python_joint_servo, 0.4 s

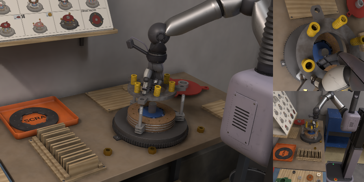R joints 136 12 48 100 -46 -61 127, 449 53 166, -23 56 -80, 31 -73 -60, 15, tips 14 36 100, 19 65 105, 7 61 106, -8 37 47. Torso joints 780. Base. Camera -393 772 676, 71 -57 -41, -60 -80 8
arm.servo_j([2.371, 0.213, 0.845, 1.753, -0.798, -1.068, 2.214])
arm.gripper.move(0.015)
arm.move_thumb(0.014, 0.036, 0.100)
arm.move_index(0.019, 0.065, 0.105)
arm.move_middle(0.007, 0.061, 0.106)
arm.move_ring(-0.008, 0.037, 0.047)
torso.move(0.780)
base.move(0.000, 0.000, 0.000)

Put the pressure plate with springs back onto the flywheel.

arm.servo_j([2.369, 0.230, 0.865, 1.794, -0.882, -1.064, 2.299])
arm.gripper.move(0.000)
arm.move_thumb(0.017, 0.052, 0.092)
arm.move_index(0.017, 0.043, 0.099)
arm.move_middle(0.005, 0.039, 0.094)
arm.move_ring(-0.008, 0.036, 0.047)
